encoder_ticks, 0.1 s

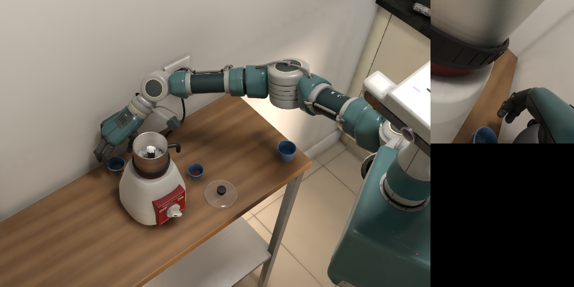R joints 67 30 -78 53 111 -46 -63, 698 -103 930, 14 8 -99, 40 91 13, 60, tips 15 10 124, 23 85 125, 6 84 125, -10 40 66, -22 39 60. Torso joints 796. Base. Camera 151 585 2074, 23 -58 -78, -89 -45 6
2815,2388,1156,2647,3306,1523,1326,60,15,10,124,23,85,125,6,84,125,-10,40,66,-22,39,60,796,0,0,2048

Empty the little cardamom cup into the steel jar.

2784,2356,1177,2589,3312,1528,1274,59,15,12,124,23,82,125,6,82,125,-10,40,66,-21,39,60,796,0,0,2048
